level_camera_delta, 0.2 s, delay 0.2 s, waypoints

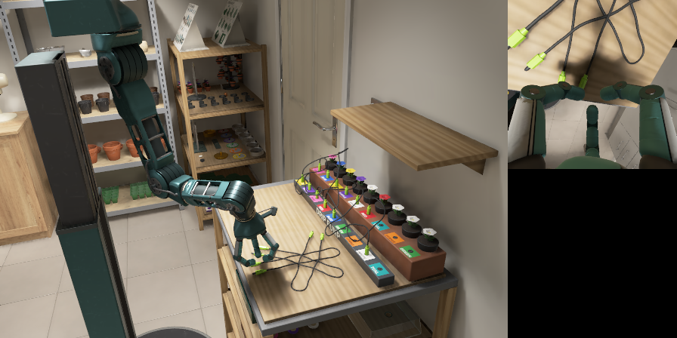R -24 743 952, 21 97 -15, 8 -17 -98, 26, tips 0 -21 136, 19 11 136, -18 10 136. Base. Camera 808, -2 43 90, 100 5 0

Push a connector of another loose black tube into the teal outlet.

R514537504515506519501t500500500i500500500m500500500 B500500500
